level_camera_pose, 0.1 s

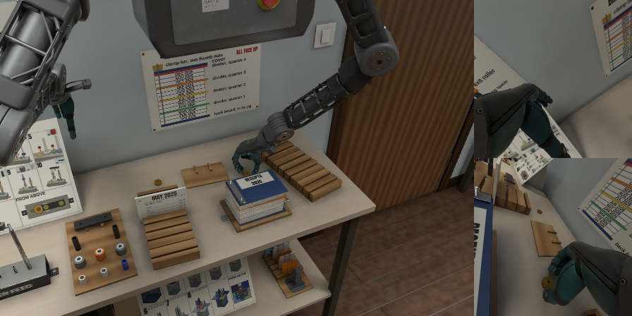R 34 892 1084, 1 100 1, -93 1 38, 35, tips 15 22 124, 24 72 125, 7 72 125, -10 41 66. L -463 620 955, 0 100 0, 39 0 -92, 96, tips 15 12 123, 21 -106 124, 4 -106 125, -13 -107 122. Base. Camera 915, 0 61 79, 100 0 0
R509723521501600501407501538035t500500500i500500500m500500500r500500500 L384655489500600500539500408096t500500500i500500500m500500500r500500500 B500500500

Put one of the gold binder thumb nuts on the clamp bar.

R509725521501600501407501538036
